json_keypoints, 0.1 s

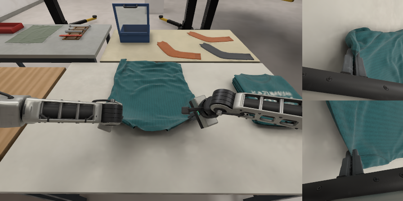R 460 -175 864, 36 16 -92, 85 34 40, 2. L 462 182 865, 51 32 -80, 85 -35 40, 3. Base. Head 0 48. Camera 119 0 1353, 67 0 -74, 0 -100 0
{"right": {"points": [416.0, -194.8, 974.2, 450.2, -179.2, 859.7, 469.3, -171.6, 868.7]}, "left": {"points": [400.9, 143.6, 961.4, 471.7, 177.8, 870.0, 452.2, 185.9, 860.8]}, "base": [0.0, 0.0, 0.000], "head": [0.001, 0.837]}

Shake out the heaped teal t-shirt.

{"right": {"points": [408.6, -194.3, 971.5, 442.8, -178.9, 857.1, 460.8, -171.7, 865.4]}, "left": {"points": [394.1, 144.3, 958.9, 462.6, 178.4, 865.9, 445.5, 185.4, 858.1]}, "base": [-0.1, 0.0, 0.000], "head": [0.001, 0.835]}
